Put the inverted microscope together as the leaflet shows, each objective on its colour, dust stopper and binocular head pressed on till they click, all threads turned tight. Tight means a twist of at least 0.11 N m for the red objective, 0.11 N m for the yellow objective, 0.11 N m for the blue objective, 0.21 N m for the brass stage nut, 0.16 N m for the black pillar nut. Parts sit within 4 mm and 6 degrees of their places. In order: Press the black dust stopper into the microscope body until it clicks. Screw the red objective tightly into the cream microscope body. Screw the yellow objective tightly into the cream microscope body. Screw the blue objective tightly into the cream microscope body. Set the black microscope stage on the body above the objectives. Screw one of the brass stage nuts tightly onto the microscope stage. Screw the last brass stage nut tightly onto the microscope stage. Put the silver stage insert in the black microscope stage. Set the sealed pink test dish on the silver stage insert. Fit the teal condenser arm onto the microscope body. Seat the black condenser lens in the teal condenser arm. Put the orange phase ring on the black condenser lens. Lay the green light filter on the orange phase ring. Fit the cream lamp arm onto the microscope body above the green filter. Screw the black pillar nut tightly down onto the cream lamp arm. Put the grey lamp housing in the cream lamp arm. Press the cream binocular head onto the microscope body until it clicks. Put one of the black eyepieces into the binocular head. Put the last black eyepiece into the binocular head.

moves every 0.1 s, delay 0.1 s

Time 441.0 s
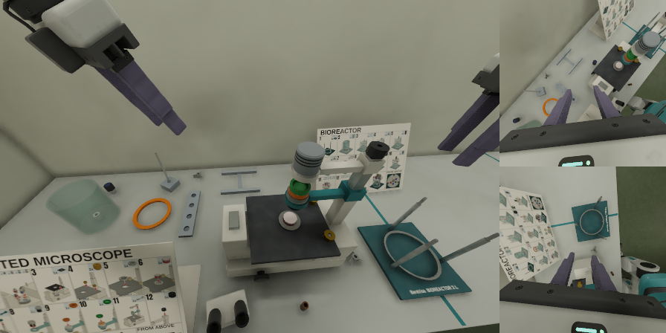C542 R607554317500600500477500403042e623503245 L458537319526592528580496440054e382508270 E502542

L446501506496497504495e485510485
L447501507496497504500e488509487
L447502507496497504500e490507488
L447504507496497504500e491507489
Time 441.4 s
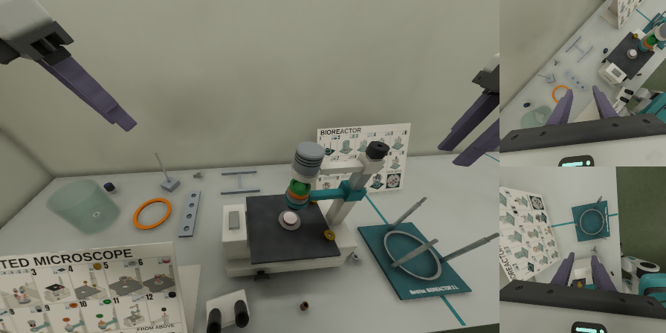C542 R607554317500600500477500403042e623503245 L434537322521595523582495443049e375513263 E502542

L448508506496497503496e492508490
L449515506495497504500e492510490
L451520506495497504500
L454526505496497504500
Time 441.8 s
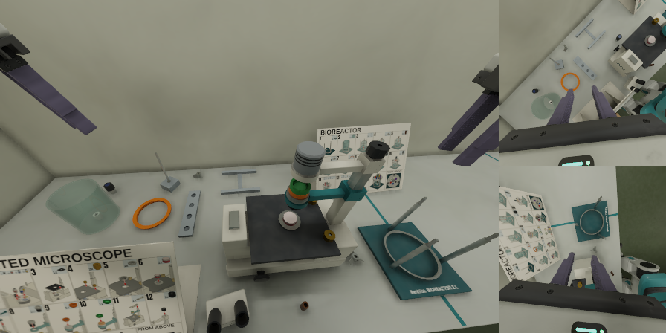C542 R607554317500600500477500403042e623503245 L411542325516597517585495447045e371517258 E502542

L457532505496497504500
L462536505496498504500
L465539504496498504500
L467542503497497504500
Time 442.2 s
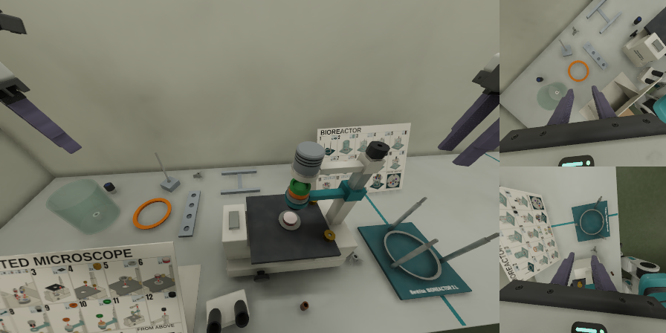C542 R607554317500600500477500403042e623503245 L390559327510599509587496451045e367524254 E502542

L469543503497497504500
L470544503497497504500e497509496
L471544504497497503500e498507497
L470543503497497503500e499507499
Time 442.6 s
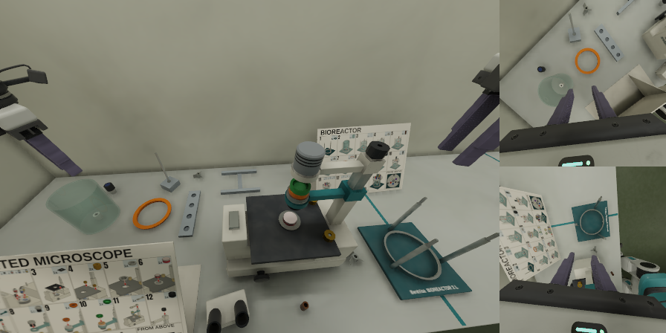C542 R607554317500600500477500403042e623503245 L378577328505600505589498454045e366528253 E502542

L470543503497498504500
L474540503497498503500
L480536502497498503500
L487529501
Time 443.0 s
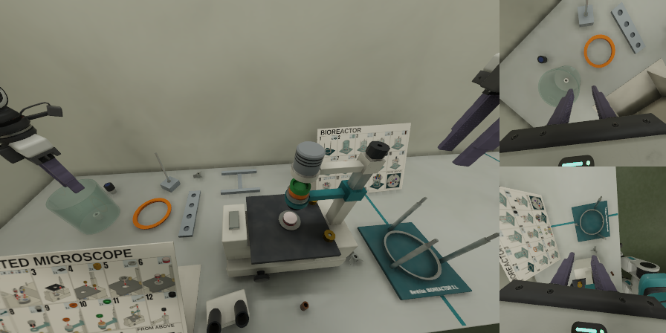C542 R607554317500600500477500403042e623503245 L366595329501600500591499458045e366531254 E502542

L495521501
L499511500
L500503500
hold
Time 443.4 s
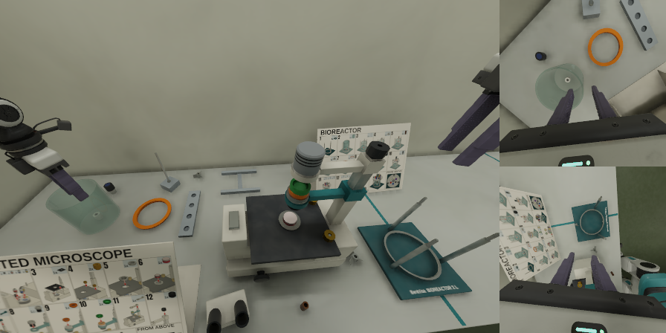C542 R607554317500600500477500403042e623503245 L364603329499600499591500458045e367534255 E502542

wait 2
L500505500
L500510501
L500513501
L501513500
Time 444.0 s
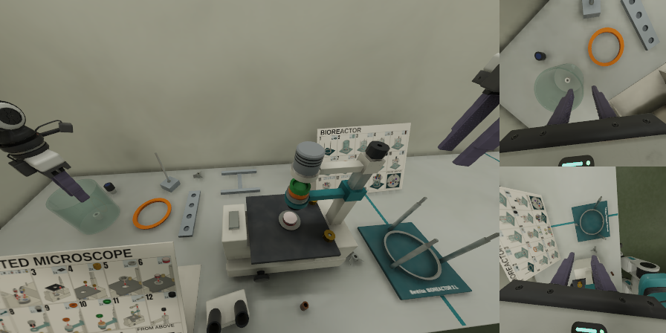C542 R607554317500600500477500403042e623503245 L364605330499600499591500458045e367534255 E502542

L500513500501499499500
L500513500
L500513500
L500513500
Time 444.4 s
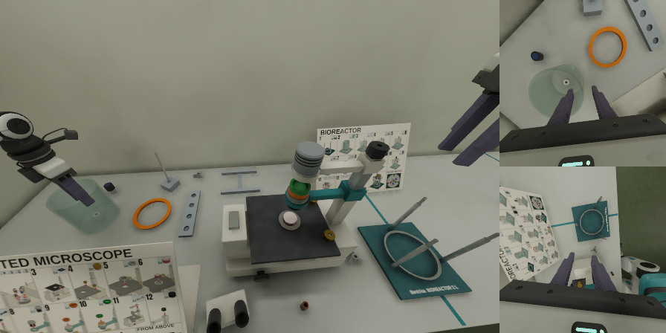C542 R607554317500600500477500403042e623503245 L364611330500600500591500459045e367536255 E502542

L500512501
L501511501
L500506500
hold
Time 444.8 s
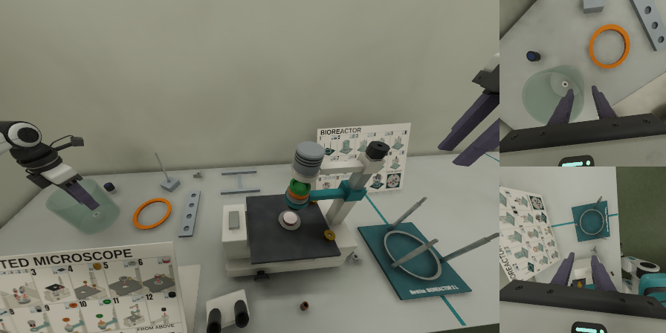C542 R607554317500600500477500403042e623503245 L364617330500600500591500459045e367537256 E502542

L500500500
hold
L500500500500500500494
hold
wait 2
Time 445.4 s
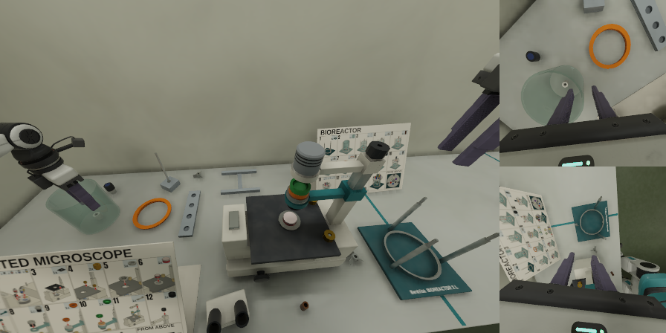C542 R607554317500600500477500403042e623503245 L364617330500600500591500459045e367537256 E502542

L500500500500500500494
hold
L500500500500500500494
hold
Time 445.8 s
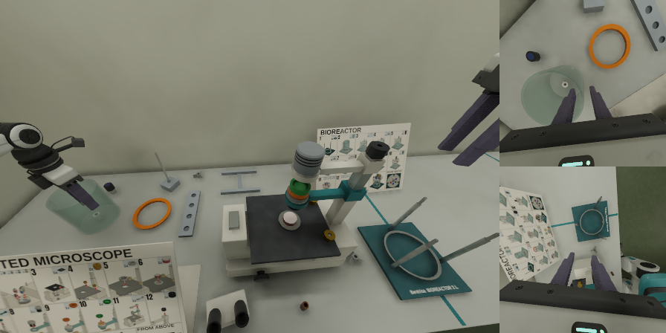C542 R607554317500600500477500403042e623503245 L364617330500600500591500459029e367537256 E502542

L500500500500500500494
hold
L500500500500500500494
hold
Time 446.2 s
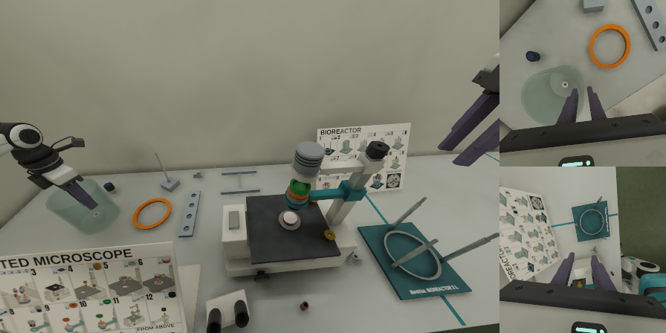C542 R607554317500600500477500403042e623503245 L364617330500600500591500459023e367537256 E502542

L500500500500500500494
hold
L500500500500500500497
hold
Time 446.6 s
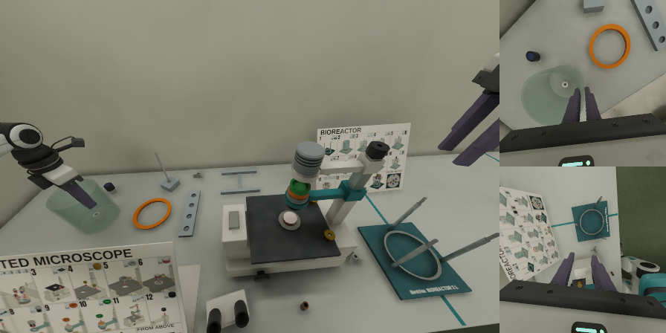C542 R607554317500600500477500403042e623503245 L364617330500600500591500459011e367537256 E502542

L500500500500500500497
hold
hold
hold
L500497498
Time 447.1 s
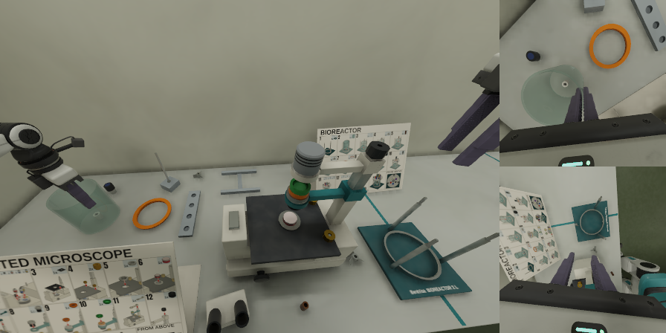C542 R607554317500600500477500403042e623503245 L364617330500600500591500459005e367537256 E502542

L500494496500500500504
L497494491
L494495488
L492496485
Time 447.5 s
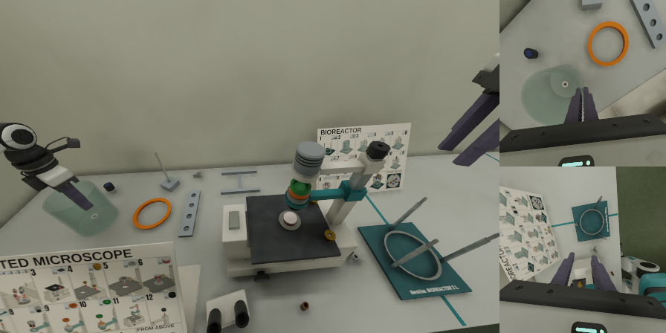C542 R607554317500600500477500403042e623502245 L363616327501600499591498459005e366537254 E502542

L493495485
L494497488501500502500
L496499493
L499502497
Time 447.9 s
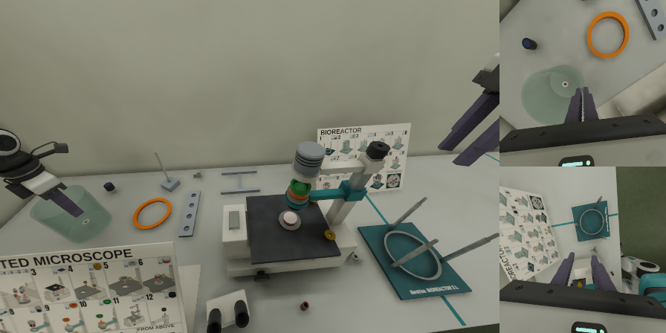C542 R607554317500600500477500403042e623503245 L360616321501600500591499459005e364537247 E502542

L500503499
L500502500
hold
hold
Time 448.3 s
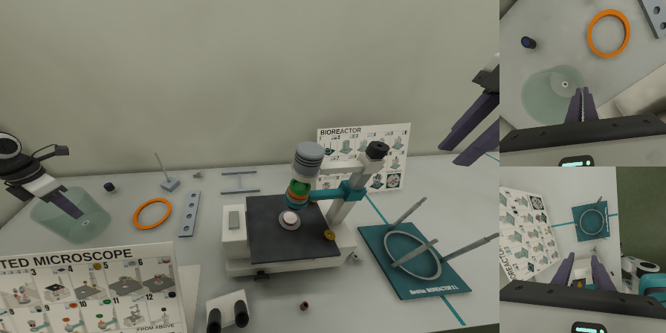C542 R607554317500600500477500403042e623503245 L360617321500600500591500459005e363537246 E502542

L500498500500500501500
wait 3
L500500500500500500525
hold
hold
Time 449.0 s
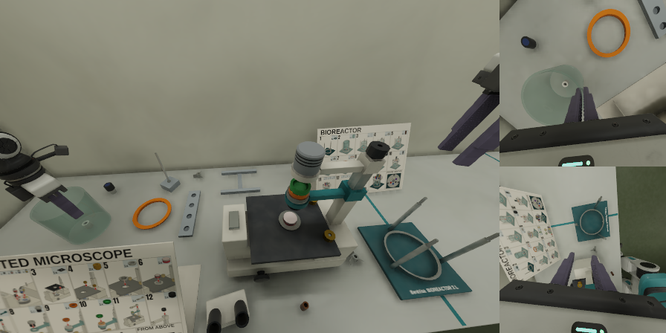C542 R607554317500600500477500403042e623503245 L360617321500600500591500459005e363537246 E502542

hold
hold
hold
hold
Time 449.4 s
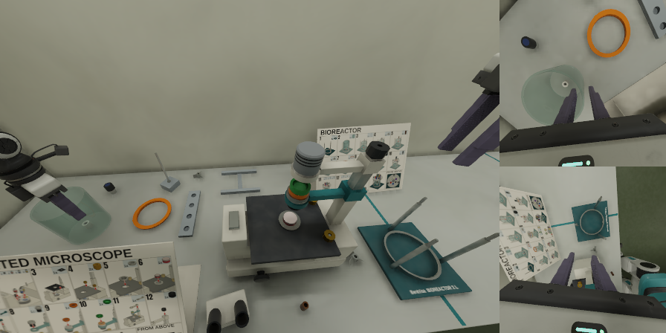C542 R607554317500600500477500403042e623503245 L360617321500600500591500459030e363537246 E502542

hold
L500493500
L499484500
L499475499
L500471500500501500503
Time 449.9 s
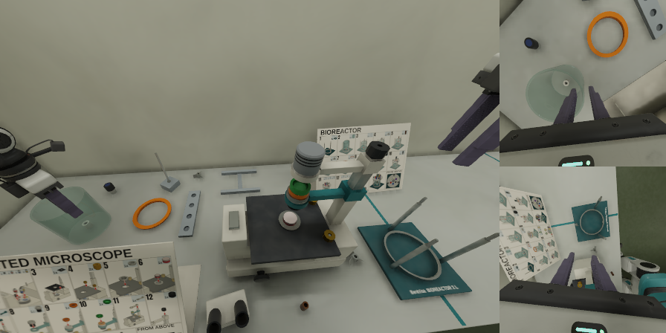C542 R607554317500600500477500403042e623503245 L360610320500600500591500459030e363536245 E502542

L502479505500503502500
L505491511500507504513
L511502521500514508500
L516509531500521512525
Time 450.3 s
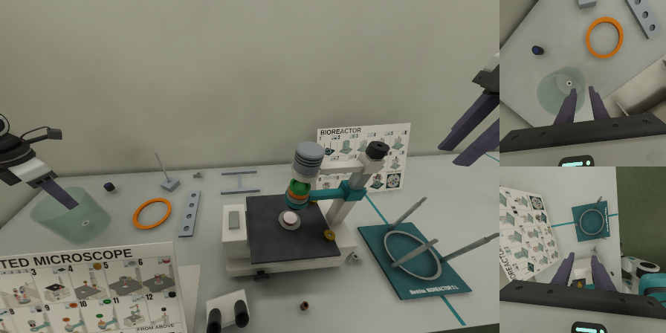C542 R607554317500600500477500403042e623503245 L361605324495600501587504451036e364535247 E502542

L519512538499526515500
L518513541499527516510e518500537
L512513541499528516500e519500535
L504512538498528517505e520502531
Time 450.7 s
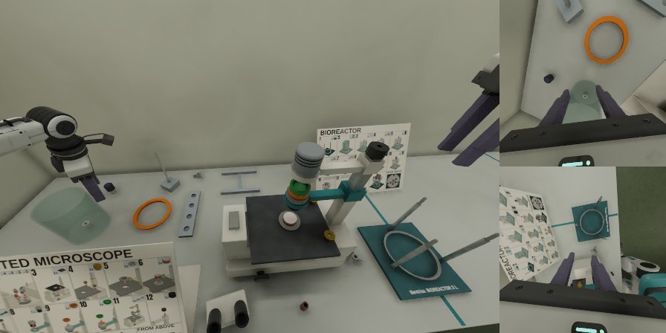C542 R607554317500600500477500403042e623503245 L370611343471596506553522418065e373536266 E502542

L494512535496528518500
L484512533495527519500
L473512529493526519500
L463511526492525519500
